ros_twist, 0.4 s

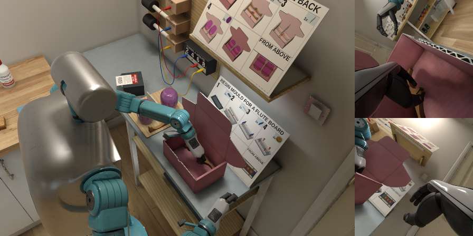R 465 -299 136, 72 27 -64, 61 22 77, 32, tips 15 23 124, 21 70 125, 4 70 125. L 499 -21 34, 25 4 -97, -14 99 1, 16, tips 15 -25 124, 15 -68 126, 6 -44 74. Base. Camera 43 -693 1204, 31 59 -74, 90 -44 2

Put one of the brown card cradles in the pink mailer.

right_twist: {linear: {x: 0.000, y: 0.000, z: 0.000}, angular: {x: 0.00, y: 0.00, z: 0.00}}
right_gripper: {position: 0.032}
right_thumb: {thumb_x: 0.000, thumb_y: 0.000, thumb_z: 0.000}
right_index: {index_x: 0.000, index_y: 0.000, index_z: 0.000}
right_middle: {middle_x: 0.000, middle_y: 0.000, middle_z: 0.000}
left_twist: {linear: {x: -0.001, y: 0.000, z: -0.033}, angular: {x: 0.00, y: 0.00, z: 0.00}}
left_gripper: {position: 0.016}
left_thumb: {thumb_x: 0.000, thumb_y: 0.000, thumb_z: 0.000}
left_index: {index_x: 0.000, index_y: 0.000, index_z: 0.000}
left_middle: {middle_x: 0.000, middle_y: 0.000, middle_z: 0.000}
cmd_vel: {linear: {x: 0.000, y: 0.000}, angular: {z: 0.000}}
